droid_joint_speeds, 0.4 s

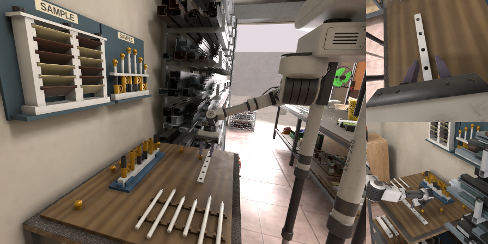R joints 99 83 -113 106 121 -68 83, 551 -184 68, 1 66 -75, 100 -1 1, 42. Torso joints 645. Base. Camera 448 700 447, 24 -94 -24, -96 -26 4

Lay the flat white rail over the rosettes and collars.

[0.04, -0.01, -0.01, -0.03, 0.01, -0.04, -0.05, 0.62, 0.000, 0.000, 0.000, 0.000]
